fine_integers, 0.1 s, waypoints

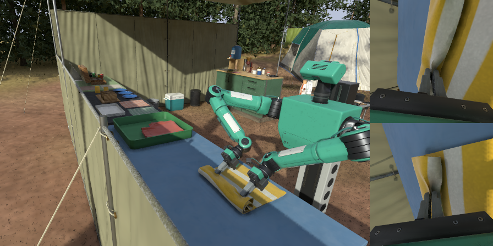R 605 -134 40, 82 0 -57, -57 1 -82, 4. L 617 62 39, 82 1 -57, -57 1 -82, 6. Base. Camera 1278 626 670, -49 -80 -34, -86 51 3
60473,-13392,3991,-16368,16508,-8526,376,61686,6202,3932,-16355,16402,-8440,569,0,0,0

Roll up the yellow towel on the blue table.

60201,-13274,3411,-16643,16687,-8261,246,60798,6208,3371,-16524,16648,-8133,413,-14,18,0
